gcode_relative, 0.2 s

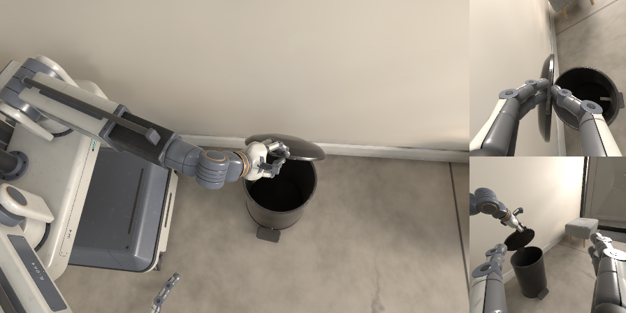R 538 -302 660, 75 66 -7, 66 -75 -4, 126, tips 0 -75 146, 12 74 147, -12 74 147. L 703 84 577, 61 43 -66, -8 -80 -60, 1, tips 0 12 145, 12 -6 146, -12 -7 144. Camera 671 -233 1375, -11 36 -93, 99 10 -8

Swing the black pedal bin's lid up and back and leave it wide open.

T2 G91 G1 X5.1 Y37.8 Z19.6 A-5.9 B2.0 C2.9 S0.0
